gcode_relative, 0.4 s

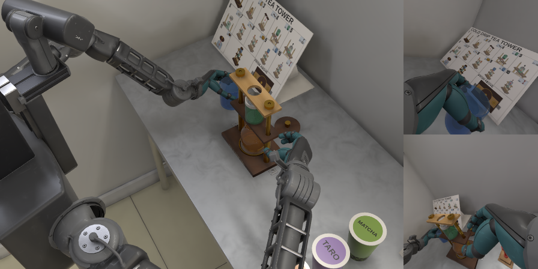R 539 -260 1071, 8 82 -57, 100 -9 1, 40, tips 15 19 124, 23 74 125, 6 74 125, -10 40 66. L 733 97 884, 60 -60 -53, -70 -71 0, 81, tips 16 0 125, 21 -98 126, 4 -93 125, -12 -93 121. Base. Camera -23 -696 2010, 38 50 -78, 73 -68 -8

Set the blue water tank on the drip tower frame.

T1 G91 G1 X0.0 Y0.0 Z0.0 A0.0 B0.0 C0.0 S39.7
T2 G91 G1 X-7.5 Y-1.0 Z24.7 A0.0 B0.1 C0.5 S65.7
T2 M100 (thumb) -0.6 -1.2 -0.2
